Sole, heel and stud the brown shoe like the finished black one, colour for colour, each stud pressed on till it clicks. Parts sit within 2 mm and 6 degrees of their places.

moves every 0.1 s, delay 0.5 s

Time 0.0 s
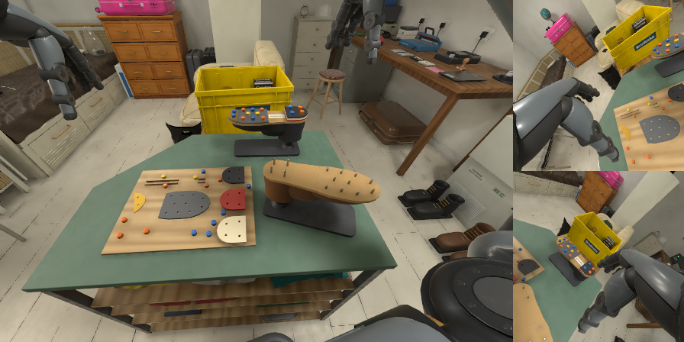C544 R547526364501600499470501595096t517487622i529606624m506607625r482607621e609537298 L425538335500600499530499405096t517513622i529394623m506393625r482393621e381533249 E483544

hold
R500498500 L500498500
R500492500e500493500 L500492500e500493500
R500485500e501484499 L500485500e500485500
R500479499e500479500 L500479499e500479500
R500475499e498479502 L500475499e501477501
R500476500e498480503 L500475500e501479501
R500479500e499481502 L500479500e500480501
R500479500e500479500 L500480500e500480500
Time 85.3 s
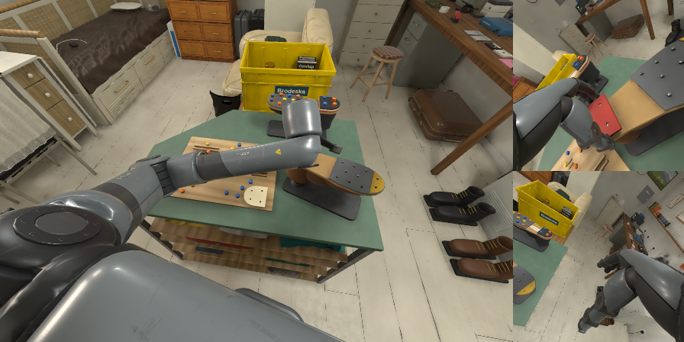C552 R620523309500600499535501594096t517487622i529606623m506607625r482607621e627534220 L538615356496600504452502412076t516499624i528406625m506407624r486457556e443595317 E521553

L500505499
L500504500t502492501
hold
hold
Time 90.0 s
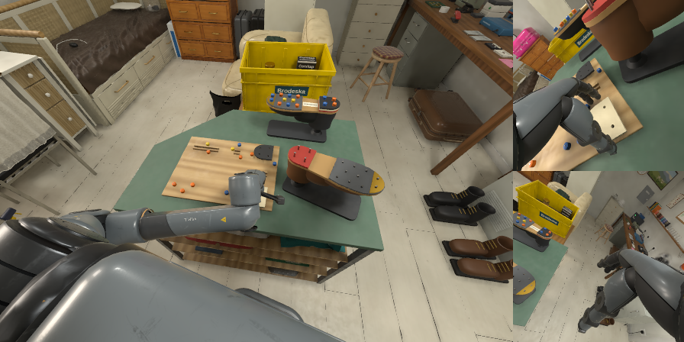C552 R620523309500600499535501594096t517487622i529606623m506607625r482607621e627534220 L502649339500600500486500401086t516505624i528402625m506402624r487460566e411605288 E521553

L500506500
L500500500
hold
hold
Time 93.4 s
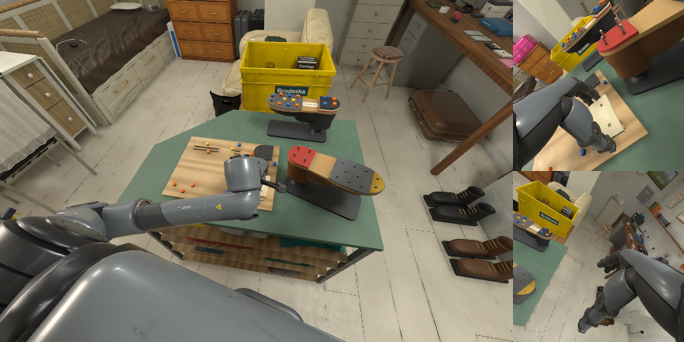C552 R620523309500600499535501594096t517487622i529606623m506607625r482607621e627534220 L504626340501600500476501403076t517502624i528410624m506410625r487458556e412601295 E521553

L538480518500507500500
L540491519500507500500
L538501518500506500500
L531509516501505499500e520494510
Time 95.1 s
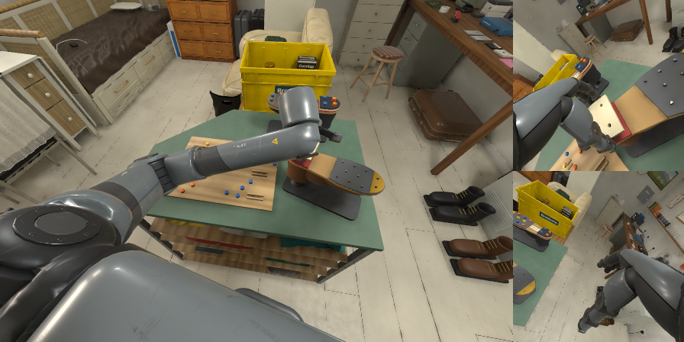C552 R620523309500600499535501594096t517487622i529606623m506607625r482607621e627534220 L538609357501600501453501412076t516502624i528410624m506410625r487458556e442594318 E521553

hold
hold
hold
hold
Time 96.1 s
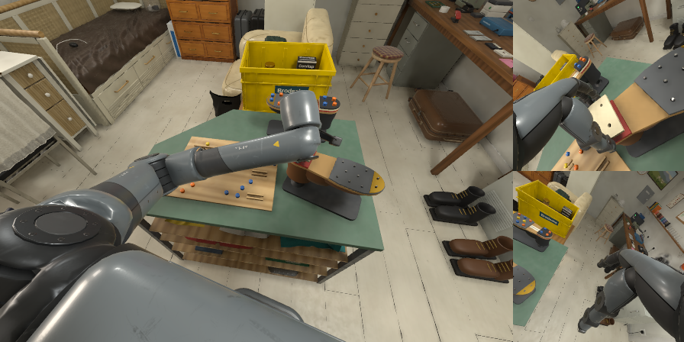C552 R620523309500600499535501594096t517487622i529606623m506607625r482607621e627534220 L538611357498600502452501412076t516502624i528410624m506410625r487458556e443594318 E521553

L500504500
L500505500
L500505500
L500505500
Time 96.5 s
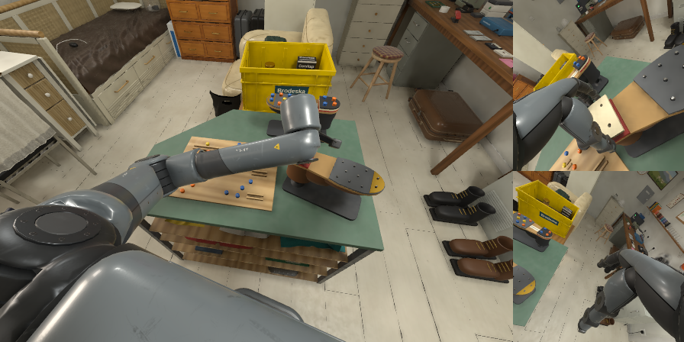C552 R620523309500600499535501594096t517487622i529606623m506607625r482607621e627534220 L538613357498600502453501412076t516502624i528410624m506410625r487458556e443595317 E521553

L500504499
hold
L500501500
hold
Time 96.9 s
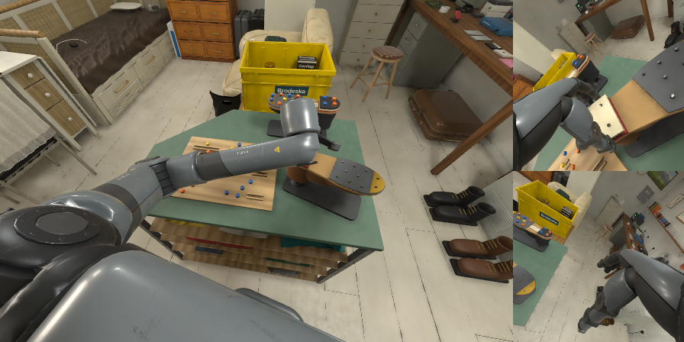C552 R620523309500600499535501594096t517487622i529606623m506607625r482607621e627534220 L538615357498600502453501412076t516502624i528410624m506410625r487458556e442595317 E521553

hold
Lt500495501m500503500r500499500
Lt500498500i500501500m500501500r500499500
Lt500501500i500499500m500499500r500501500
Lt500501500i500498500m500498500r500501500
Lt500502500i500498500m500498500
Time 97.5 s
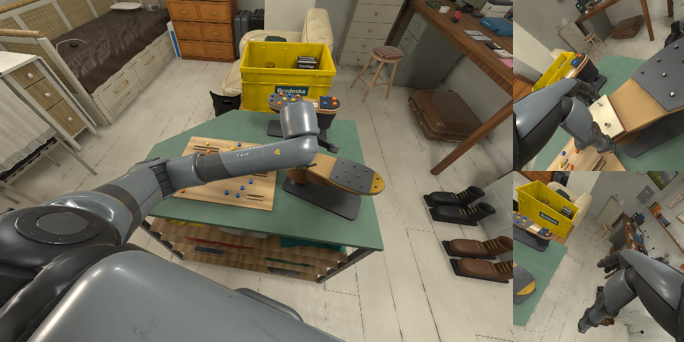C552 R620523309500600499535501594096t517487622i529606623m506607625r482607621e627534220 L538616357498600502453501412076t516503624i528410624m506410625r486458556e442596317 E521553

Lt500502500i500497500m500497500
Lt500503500i500497500m500497500
Lt500501500i501494500m500494500r500501504
Lt501499500r500500506
Lt501497500i500497500r500500507
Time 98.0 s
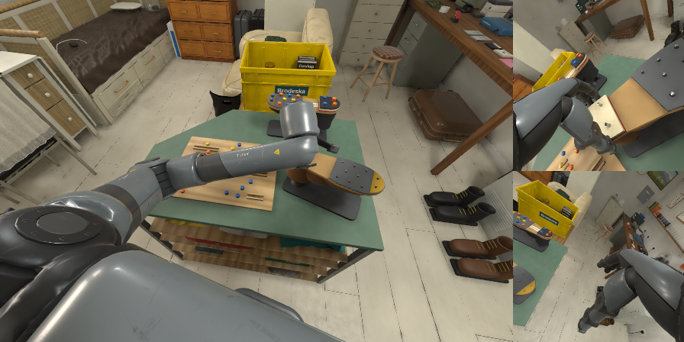C552 R620523309500600499535501594096t517487622i529606623m506607625r482607621e627534220 L538617357498600502453501412081t516505624i528407624m506407625r487458556e442596317 E521553

L499498500r500501506
L499489500r500501504
L498480502500502500500r500501503
L491477511500510500500
L482480522500518500500t500501500
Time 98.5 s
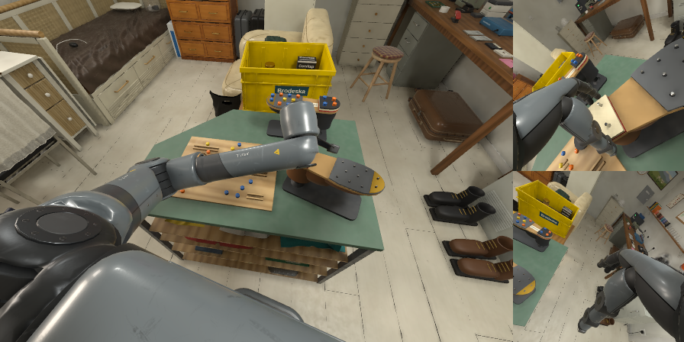C552 R620523309500600499535501594096t517487622i529606623m506607625r482607621e627534220 L538617357498600502453501412087t517505624i528401624m506402625r487459562e442596317 E521553

L474498531499526499500
L469519536499531499500
L470530536499532500500
L473533533500532500500
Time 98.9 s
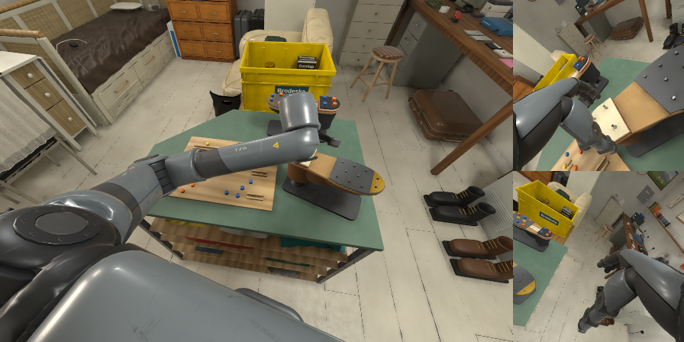C552 R620523309500600499535501594096t517487622i529606623m506607625r482607621e627534220 L536610359498600502447501415086t517504624i528402624m506402625r487460566e440593318 E521553

L475535530500532499500
L476536528499531500500
L478537527500529500500
L481536523500527500500
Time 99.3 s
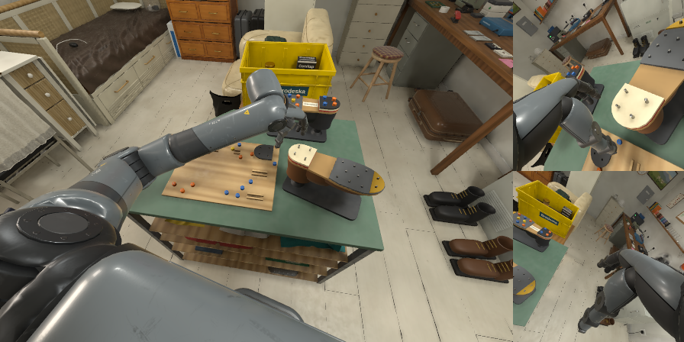C552 R620522309500600499535501594096t517487622i529606623m506607625r482607621e628534220 L525615373499600501416500446087t517505624i528402624m506402625r487460567e428588318 E521553

L485533518500522500500
L489528514500515500500
L492523508500508501500
L495516504501503501500
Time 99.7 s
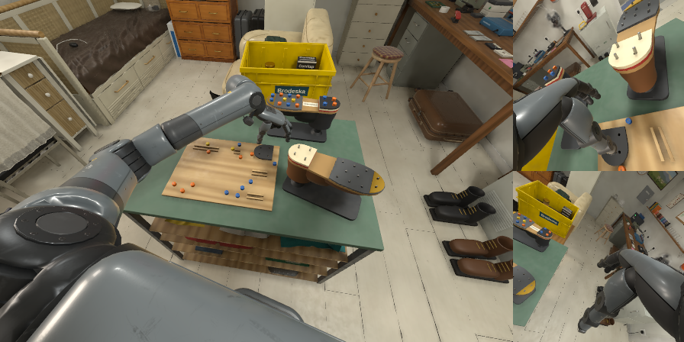C552 R620523309500600499535501594096t517487622i529606623m506607625r482607621e627534220 L514631386500600500401500489087t517505624i528402624m506402625r487460567e430585320 E521553

L497509502
L499502501500500500500
hold
hold
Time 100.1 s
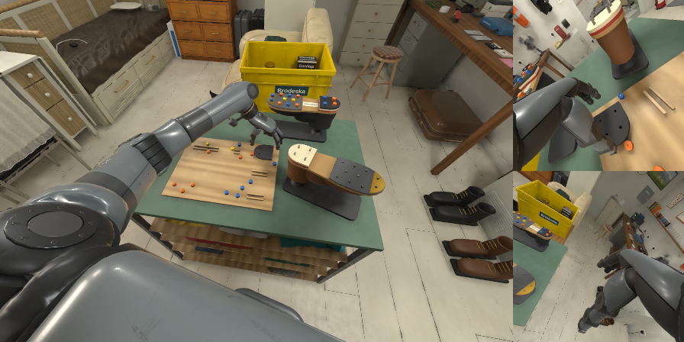C552 R620523309500600499535501594096t517487622i529606623m506607625r482607621e627534220 L509643392501600499401501514087t517505624i528402624m506402625r487460567e440584324 E521553

L500500500
L500502499
L501504499501500501500
L502505499
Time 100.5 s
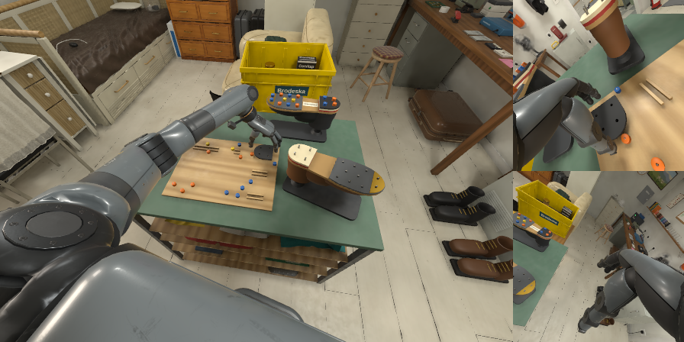C552 R620523309500600499535501594096t517487622i529606623m506607625r482607621e627534220 L508646393501600499401501515087t517505624i528402624m506402625r487460567e442584324 E521553

L501505499
L500506500
L500506500
L500505500
L499505500
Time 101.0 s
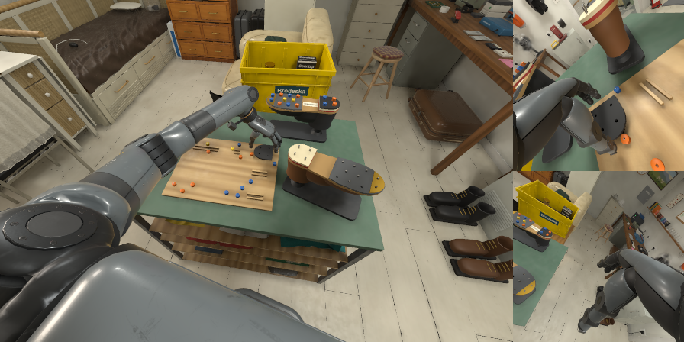C552 R620523309500600499535501594096t517487622i529606623m506607625r482607621e627534220 L509647392500600500401500515087t517505624i528402624m506402625r487460567e442585324 E521553

L499506500
L500506500
L500505500
L500500500
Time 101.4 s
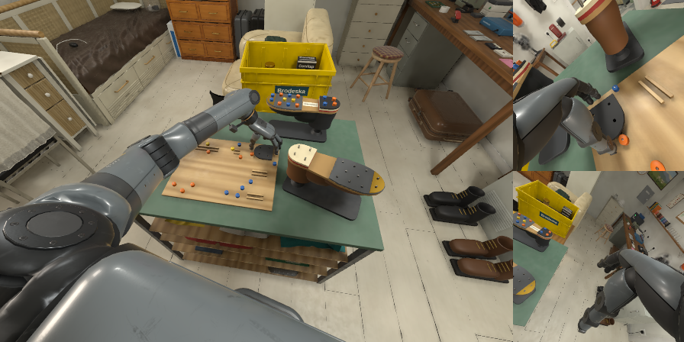C552 R620523309500600499535501594096t517487622i529606623m506607625r482607621e627534220 L509649392500600500401500515087t517505624i528402624m506402625r487460567e443586323 E521553

hold
hold
hold
hold
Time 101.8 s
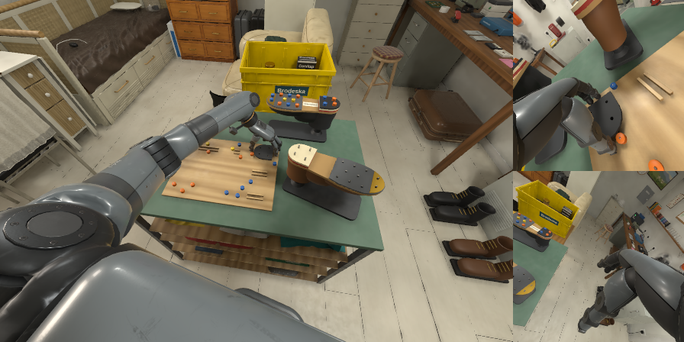C552 R620523309500600499535501594096t517487622i529606623m506607625r482607621e627534220 L509652392500600500401500515087t517505624i528402624m506402624r487460567e444586323 E521553

hold
Lt500499500i500502500m500501500
Lt500495500i499506500m500505500
Lt500495500
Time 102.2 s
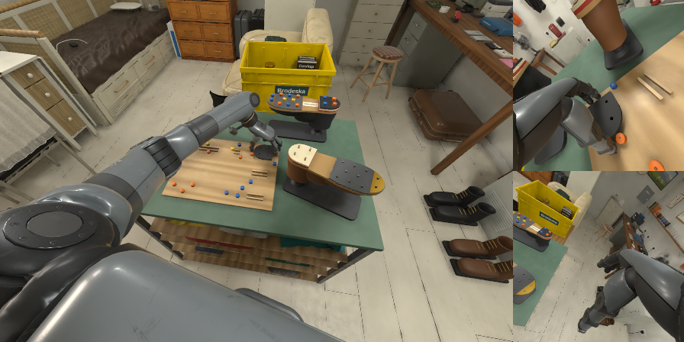C552 R620523309500600499535501594096t517487622i529606623m506607625r482607621e627534220 L509651392500600500401500515087t517505624i528402624m506401625r487460567e444586323 E521553

Lt500495500i499506500m500505500
Lt500495500i499506500m500505500
Lt500499500i500501500m500505500
L500501500m500505500
Lt500496500i500503500m500501500
Lt500491501i500506501m500502500r500500498
L499502500t500489501m500503500r500500497
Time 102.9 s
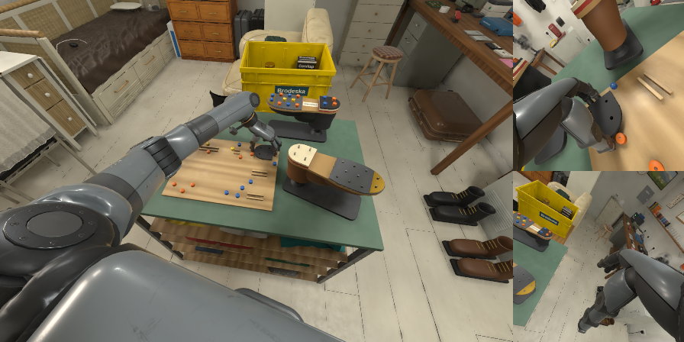C552 R620523309500600499535501594096t517487622i529606623m506607625r482607621e627534220 L509651392500600500401500515076t517500623i528408624m506407624r487460567e444586323 E521553

hold
Lt501490501i499506500m500504500r500500497
Lr500500497
hold
Lr500500497
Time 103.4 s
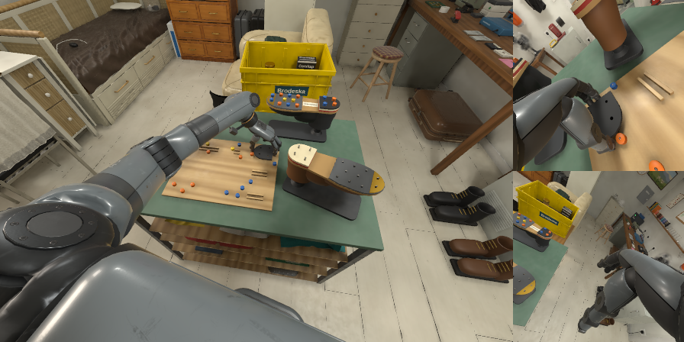C552 R620523309500600499535501594096t517487622i529606623m506607625r482607621e627534220 L509652392500600500401500515075t516500623i528409625m506408624r487460566e444586323 E521553

hold
hold
L500490500r500499498
L500478500500501500500
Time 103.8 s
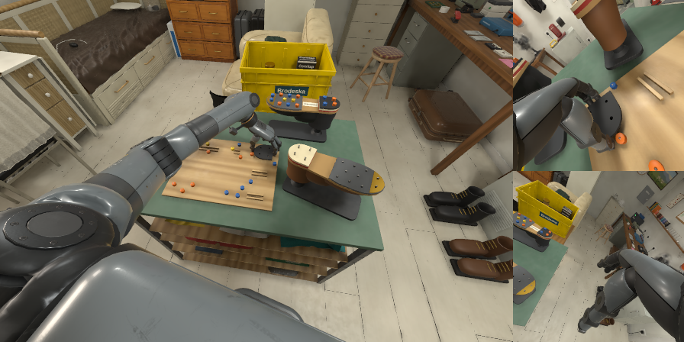C552 R620523309500600499535501594096t517487622i529606623m506607625r482607621e627534220 L509652393500600500401500515074t516499624i528409624m506408624r487460561e444586323 E521553

L501464499500502500500
L502455497500504500500r500499498
L504451495500506500500
L507450492499506500500
L510452488499507500500
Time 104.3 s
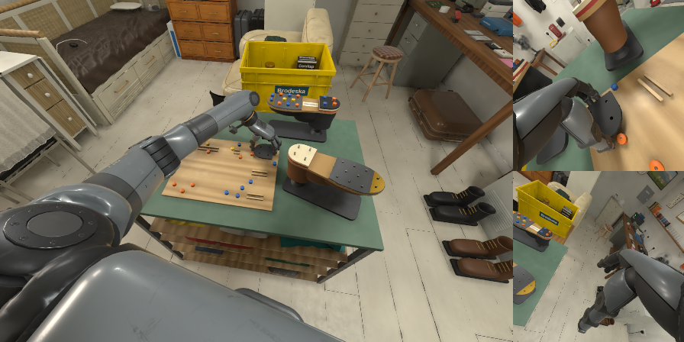C552 R620523309500600499535501594096t517487622i529606623m506607625r482607621e627534220 L509647392500600500401500515074t516499624i528409624m506408624r487459558e442585323 E521553

L513454484500508500500
L517458479500508500500e499486505
L521463475500508500500
L525471469499508500500
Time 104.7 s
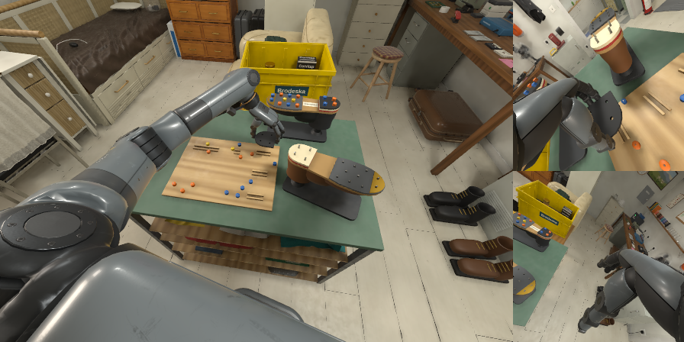C552 R620523309500600499535501594096t517487622i529606623m506607625r482607621e627534220 L510626390500600500403500523074t516499624i528409624m506408624r487458556e439580326 E521553

L529478466499507500500
L530490464499507500500
L530499464500507499500
L526507469500505499500
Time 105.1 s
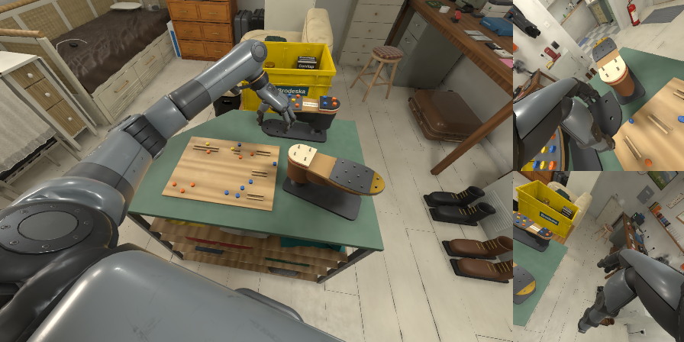C552 R620523309500600499535501594096t517487622i529606623m506607625r482607621e627534220 L518608381500600501406499535074t516499624i528409624m506408624r487458556e438574328 E521553

L520513476500504500500
L512515485
L507514491
L502509497
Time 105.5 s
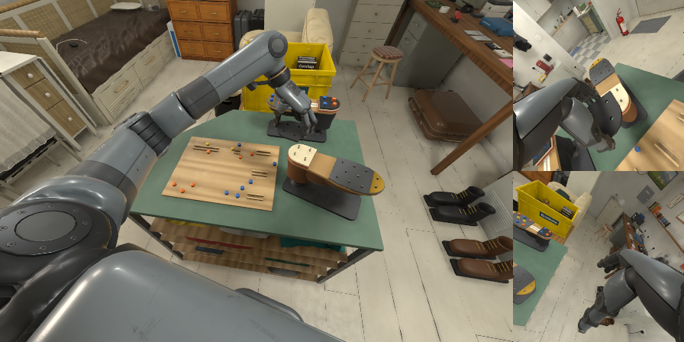C552 R620523309500600499535501594096t517487622i529606623m506607625r482607621e627534220 L531603366500600501410500545074t516499624i528409624m506408624r487458556e442575328 E521553

hold
hold
hold
L499501500499500500500
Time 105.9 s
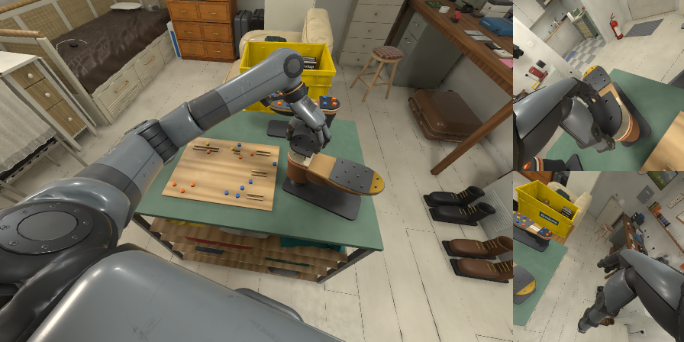C552 R620523309500600499535501594096t517487622i529606623m506607625r482607621e627534220 L537608358500600501412499548074t516499624i528409624m506408624r487458556e444579327 E521553

L499502500
L499503500
L499503500
hold
hold
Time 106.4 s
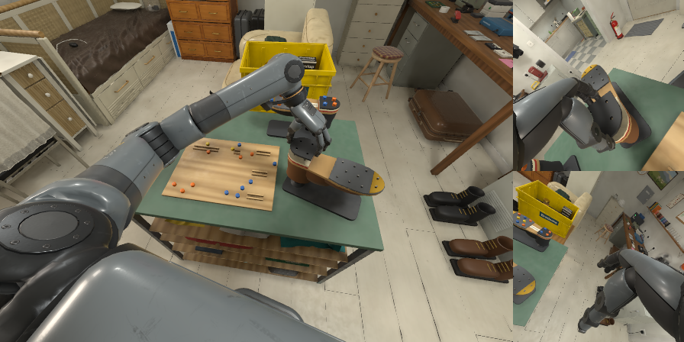C552 R620523309500600499535501594096t517487622i529606623m506607625r482607621e627534220 L537609358500600500412500548074t516499624i528409624m506408624r487458556e444579327 E521553

hold
L500500499
L500501499500499499500
L500502499
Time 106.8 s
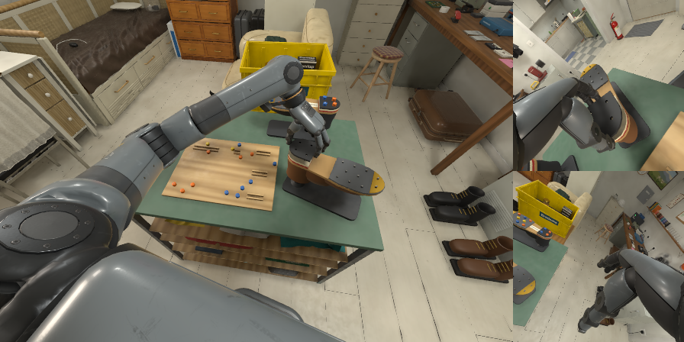C552 R620523309500600499535501594096t517487622i529606623m506607625r482607621e627534220 L537611358500600500412500548074t516499624i528409624m506408624r487458556e444580326 E521553

L500503500t502491500r500499500
L500504500
L500505500
L500504500
L500504500
L500505500
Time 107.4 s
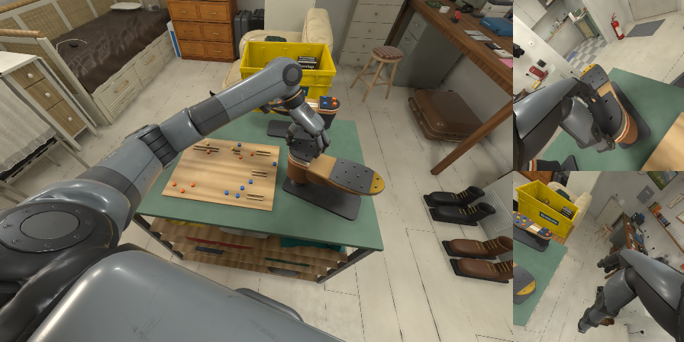C552 R620523309500600499535501594096t517487622i529606623m506607625r482607621e627534220 L537611358501600500412501547074t517499624i528409624m506408624r487458556e443581326 E521553

L500505500
L500503499
hold
L500500500
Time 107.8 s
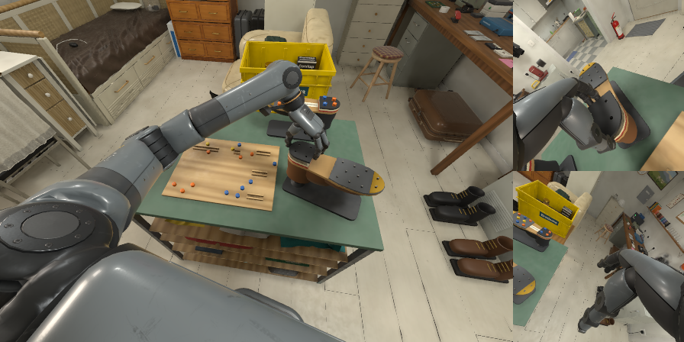C552 R620523309500600499535501594096t517487622i529606623m506607625r482607621e627534220 L537613358501600500412501547074t518500623i528409624m506409624r486457556e443581326 E521553

hold
Lt500490501
Lt500495500i500503500m500502500
Lt501500500i500500501m500501500
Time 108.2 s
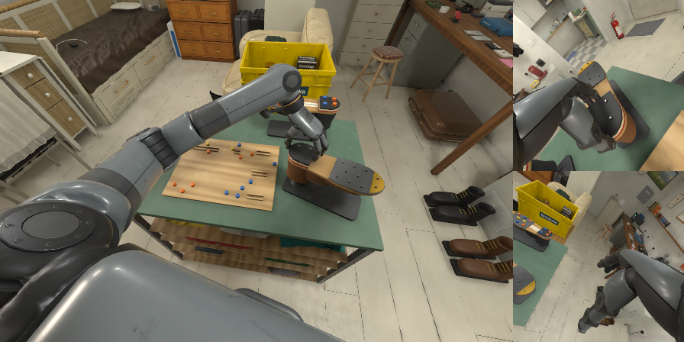C552 R620523309500600499535501594096t517487622i529606623m506607625r482607621e627534220 L537615358501600500412501547074t517500623i528409624m506409624r486457556e443582325 E521553

Lt500501500i500499500m500499500
Lt500502500i500498500m500498500
Lt500502500i500498500m500497500
Lt500503500i500497500m500497500
Lt500506500i501493500m500493500r500501504
Lt500504500r500501505
Lm500496500r500501505
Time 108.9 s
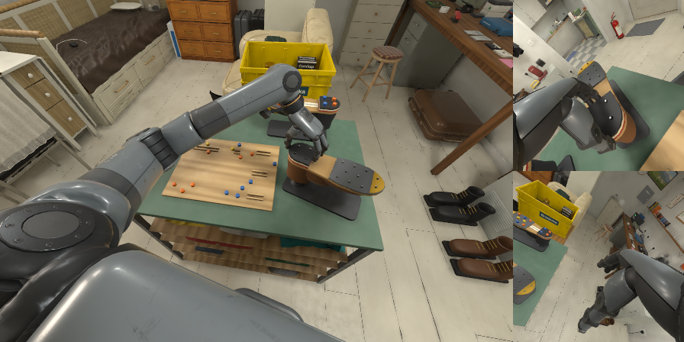C552 R620523309500600499535501594096t517487622i529606623m506607625r482607621e627534220 L537615358501600500412501547077t518501623i528408625m506408624r486457556e443582325 E521553

Lr500501505
L500497500t500499501r500501505
L500491500i500501500r500501504
L500484500e499491504
